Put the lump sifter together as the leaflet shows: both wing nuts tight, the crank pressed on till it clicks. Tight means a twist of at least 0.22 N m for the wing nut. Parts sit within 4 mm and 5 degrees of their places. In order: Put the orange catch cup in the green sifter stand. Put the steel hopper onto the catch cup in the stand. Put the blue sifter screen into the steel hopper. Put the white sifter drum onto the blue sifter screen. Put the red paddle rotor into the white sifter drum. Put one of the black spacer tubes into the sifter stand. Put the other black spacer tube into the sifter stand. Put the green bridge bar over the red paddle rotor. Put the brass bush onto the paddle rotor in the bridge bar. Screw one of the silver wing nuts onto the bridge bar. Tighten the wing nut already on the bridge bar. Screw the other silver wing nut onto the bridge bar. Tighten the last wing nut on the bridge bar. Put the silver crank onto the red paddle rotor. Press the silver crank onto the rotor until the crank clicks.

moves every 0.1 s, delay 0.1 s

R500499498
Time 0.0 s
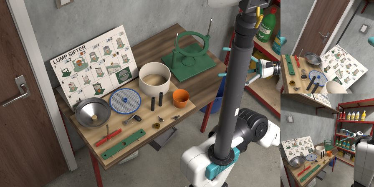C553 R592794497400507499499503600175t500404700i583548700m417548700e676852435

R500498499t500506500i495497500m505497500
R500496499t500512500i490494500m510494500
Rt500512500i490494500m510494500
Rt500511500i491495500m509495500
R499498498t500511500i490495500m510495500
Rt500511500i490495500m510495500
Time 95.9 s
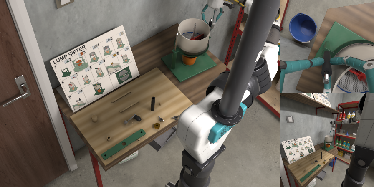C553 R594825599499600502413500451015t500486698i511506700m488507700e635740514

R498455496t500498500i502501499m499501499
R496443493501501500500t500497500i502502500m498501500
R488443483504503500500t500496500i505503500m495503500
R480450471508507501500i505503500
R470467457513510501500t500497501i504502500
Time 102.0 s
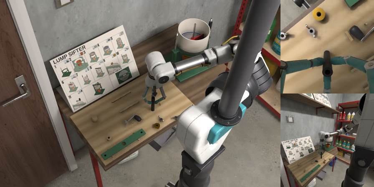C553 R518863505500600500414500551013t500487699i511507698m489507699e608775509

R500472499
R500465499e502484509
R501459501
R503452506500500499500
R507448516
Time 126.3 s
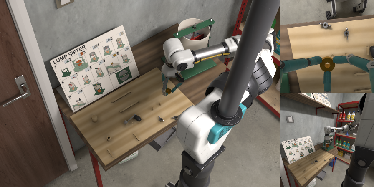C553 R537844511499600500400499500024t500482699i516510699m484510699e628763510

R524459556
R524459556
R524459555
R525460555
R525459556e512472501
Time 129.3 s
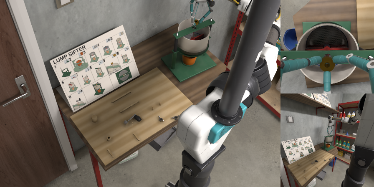C553 R572807586498600500400498501024t500481699i516509699m484509699e633740515

R499511498
R499510498
R500509498
R500509498
R499508499
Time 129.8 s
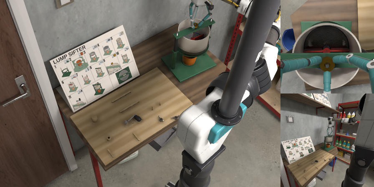C553 R572812586498600500400498501024t500481699i516509699m484509699e633742515

R499507499
R499505498
R500502498
hold
hold
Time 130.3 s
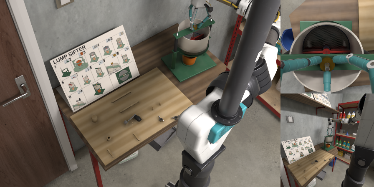C553 R571814587498600500400498501024t500481699i516509699m484509699e632742515

Rt500504499i495497498m505497498
R500496498t500499500i500500501m500500501
R500486498i501500500m499500500e499494502
R500473497t500498500i501501500m499501500
R498462491502498500500t500498500i502501499m498501499
R496458481504496500500t500497500
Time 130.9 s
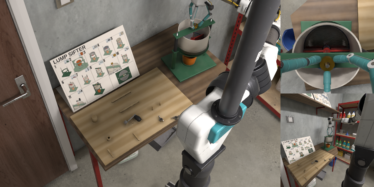C553 R571808586498600501400498501029t500479699i518510700m482510699e633740515

R492470464509494501500t500495500i506503500m494503500
R489486449513492501500t500495500
R487506436516489501500
R485518430517487501500i501501500m499501500
R484529428516486501500
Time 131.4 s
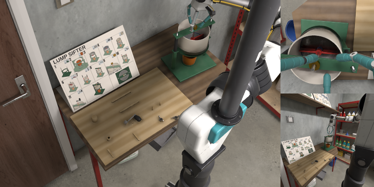C553 R567804569496598519401499489041t500473699i524513699m477513699e648732507

R483535430513485500500
R484538432507484499500
R484540436501483498500
R485541439496483497500
R485543441492482495500
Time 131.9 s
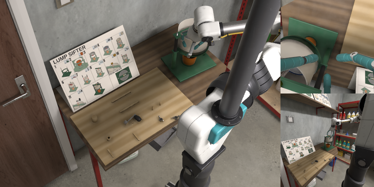C553 R561817545493596528405502469041t500473699i524514699m477513699e653731503

R485543443488482494500
R484543444486482493500
R484544443486483494500
R485544443487483494500e479531507
R485544442490484495500e479532505
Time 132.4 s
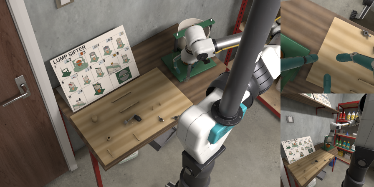C553 R554837519497600509417502445041t500473699i524514699m477513699e646745506

R485543442492484496500e479533503
R485544442495485497500
R486545444497486498500
R489548453498488499500
R492550465499490500500
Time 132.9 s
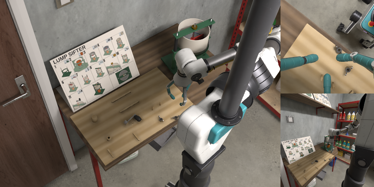C553 R549856497500600501430501428041t500473699i524514699m477513699e636761506

R495544479499493500500
R498534489
R499520495
hold
hold
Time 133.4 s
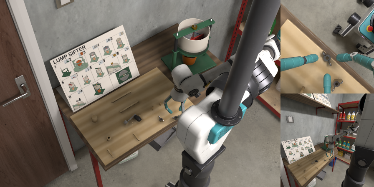C553 R547869492500600500435500424041t500473699i524514699m477513699e633768504

R500499499
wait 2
R500506499i499499500m501499500
R499513499500499501500t500504499i494496498m506496498
R500521499t500501500i498499500m502499500
R500522499t500501500i498499500m502499500
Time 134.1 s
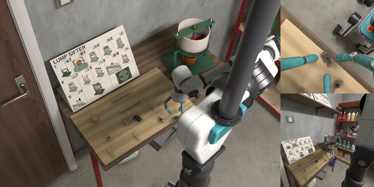C553 R547872492500600500435500424035t500475699i520511698m480511698e632770503

R500520499t500505499i494497499m506497499
R500516498t500500501i499500500m501500500
R500510498t500504500i495497499m505497499
Rt500498501i504503501m495503501
Rm496502501
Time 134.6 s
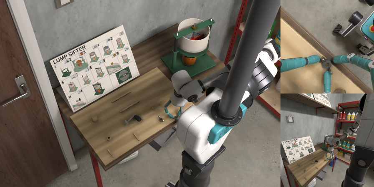C553 R547879492499600500435499424029t500477699i517510698m483510698e631772502

hold
hold
hold
Rt500505500i496497500m505497500
Rt500511500i491494500m509495500
Rt500511500i491494500m510494500
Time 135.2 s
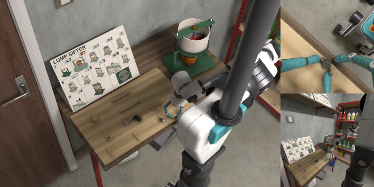C553 R547880492499600500435499424030t500479699i519511699m482511699e631773502

Rt500503499i496497499m505497499
Rt500507498i491495497m510494497
Rt500508497i490494496m510495496
R500493499
R500482499t500506498
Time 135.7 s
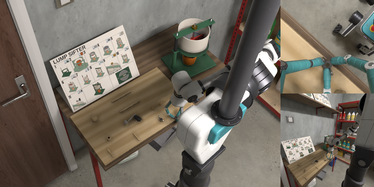C553 R547880492499600500435499424013t500487699i512507699m489506699e631773502

R502468504501499500500m509495497
R505455511500496500500i490495497
R511450523500492499500
R515449536500490499500
R519452545500488499500
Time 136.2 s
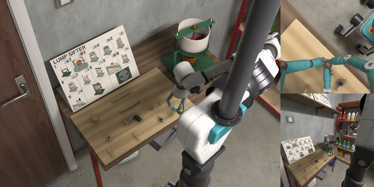C553 R550864498500600500441500420013t500487698i512507699m489506699e636762505

R521453550500487500500
R522454551500486500500
R522454552500485500500
R523454551500485500500
R522454552500485500500
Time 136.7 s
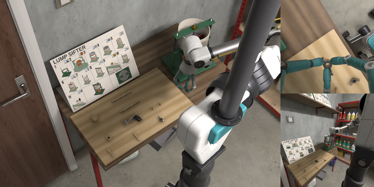C553 R558847517500600500455500410013t500487698i512507699m489506699e644747507

R523454551500484500500
R523455552500484499500
R523455552500483499500
R522455552500483499500
R523456553500483500500
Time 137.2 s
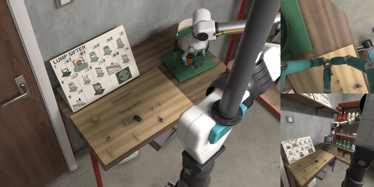C553 R569828541500600500479500402013t500487698i512507699m489506699e650733505

R523458553500483500500
R524460555500484500500
R524462556500484500500
R525465558500484500500
R526469558500484500500
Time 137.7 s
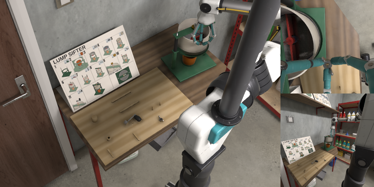C553 R578813561500600499499499400013t500487698i512507699m489506699e650731505

R526471560501485500500e482504513
R526473560501486499500e476506516
R526475560501487499500e472507517
R525478556501488499500i491494496m510496496e468507519
R522489548501490500500
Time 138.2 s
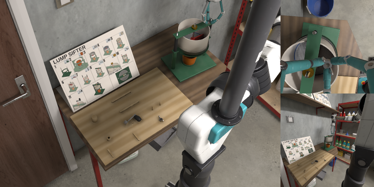C553 R588803586500600499520499402013t500487698i512507699m489506699e643733510

R517503536501492500500
R511516522501494499500
R505521511i489495496m508496497
R502518503
hold
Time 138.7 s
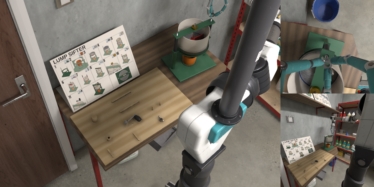C553 R594806599500600498529498404013t500487698i512507699m490506699e634735515

R500504498501500500500
hold
hold
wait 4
R500497497
hold
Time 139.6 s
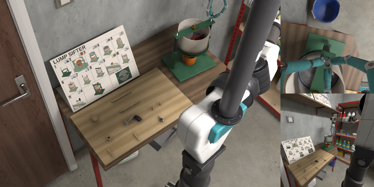C553 R594808599500600499529499404013t500487698i512507699m489506699e634736515

hold
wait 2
R499500498500498500500
R499501498500497500500
R499502498500495500500
R499502498500495500500
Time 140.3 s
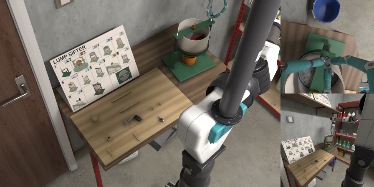C553 R594808599500600499531499405013t500487698i512507699m489506699e634736515

R499502498500495500500
R499503498501496500500
R499505498501497500500
R500506498
R500505498500499500500
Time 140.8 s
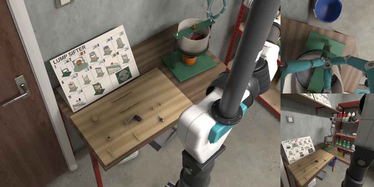C553 R594810599500600500537499407013t500487698i512507699m489506699e634737515

hold
hold
hold
hold
R500501498
R500504498501504499500
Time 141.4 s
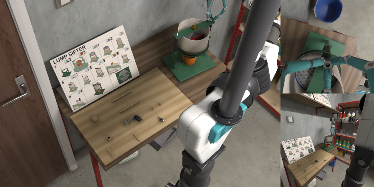C553 R594812599500600499537499407013t500487698i512507699m489506699e633738515

R500504498501524499500
R500502498501547499500
R500499498500566499500
R500498498500574500500t500503500i493496498m504497499
R501499498500577500500t500503499m503497499e494503503
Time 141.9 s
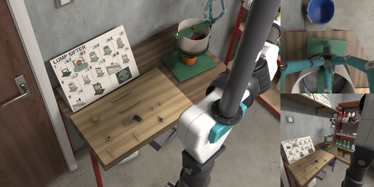C553 R594813599501600500488500401013t500487699i512507699m490507698e633739515

R501499498500577500500
R501499498500578500500
R501499498500578500500t500505499i492496497m505496498
R501499497500578500500t500506499i491495497m506496498
R501499497500577500500t500507498i489495496m507495497e497501502
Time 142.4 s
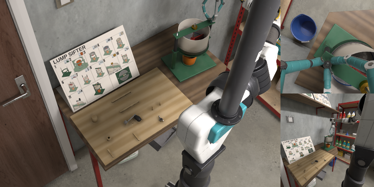C553 R594813600500600499411500454013t500487699i512507699m490506699e633739515

R501499497500577500500
R501499497499578500500
R500498496500578500500i490493496
R500498496500578500500
R500498496500577500500
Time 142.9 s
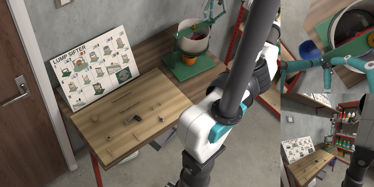C553 R594813599499600499425500566013t500488699i512507699m489507699e634740515

R500498496500578500500
R499499497500578500500
R499498497500578500500e499502499
R499499497500577500500
R499498497500577500500
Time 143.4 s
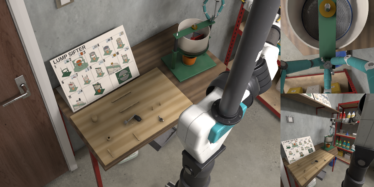C553 R594813599499600500523500597013t500488699i512507699m490507699e634741514

R498499497500578500500
R498498497500578500500t500504499i492495497m505494498
R498498498501578500500t500503499m503495499e497502501
R498498498501577500500t500504499i491494497m504494498
R498498498501577500500i489494496m505494498
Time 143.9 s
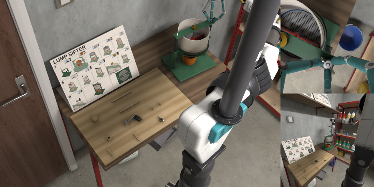C553 R594814599500600501593500536013t500487699i513507699m490507699e634742514

R499499498500574500500i490494497
R499499499500554500500t500504499i492495497m504495499
Rt500505498i491495496m504495498
R499498498500512500500t500504499i492495497m503496499
Ri491494497m505495498
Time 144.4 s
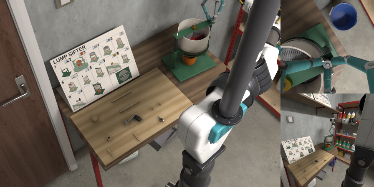C553 R594814599501600501587500451013t500487699i512507699m490507699e633743514

R500498498t500505498i490494496m506494497
Rm504495498
R500496498t500502499i495497498m502497499
R500490498t500500501i500500501m500500501
R500484498500494500500t500499500i501501500m499501500
R500479499500484501500t500499500i501501500m498501500
